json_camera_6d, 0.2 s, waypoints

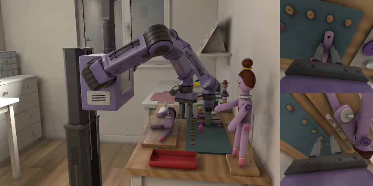R 220 114 1253, 2 98 20, -75 -11 65, 27. L 362 154 1388, 2 98 18, 20 -18 96, 22. Base. Camera 438, -2 -98 -19
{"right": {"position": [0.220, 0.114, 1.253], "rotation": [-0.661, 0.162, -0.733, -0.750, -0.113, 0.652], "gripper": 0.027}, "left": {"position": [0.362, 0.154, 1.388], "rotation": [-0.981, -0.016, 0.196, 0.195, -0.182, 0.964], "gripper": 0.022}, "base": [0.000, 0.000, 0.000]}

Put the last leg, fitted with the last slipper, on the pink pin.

{"right": {"position": [0.221, 0.114, 1.254], "rotation": [-0.668, 0.161, -0.727, -0.744, -0.114, 0.658], "gripper": 0.027}, "left": {"position": [0.362, 0.152, 1.387], "rotation": [-0.981, -0.016, 0.196, 0.195, -0.182, 0.964], "gripper": 0.000}, "base": [0.000, 0.000, 0.000]}
